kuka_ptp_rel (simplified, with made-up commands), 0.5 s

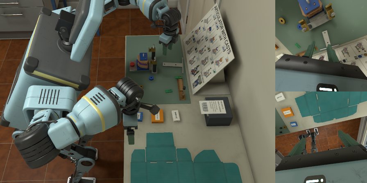R joints 25 127 28 120 131 -87 40, 375 -328 278, 0 0 -100, 0 -100 0, 110. L joints 136 39 -100 89 -78 91 12, 564 225 137, -2 1 -100, 61 79 -1, 40. Torso joints 345. Base. Camera 397 -911 1206, 0 63 -78, 100 -2 -1

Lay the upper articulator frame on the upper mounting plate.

R: PTP_REL {A1 0.06, A2 -0.08, A3 -0.05, A4 0.07, A5 -0.04, A6 -0.01, A7 0.01}
L: PTP_REL {A1 -7.37, A2 -3.26, A3 -3.51, A4 -10.47, A5 -3.74, A6 -7.43, A7 20.94}
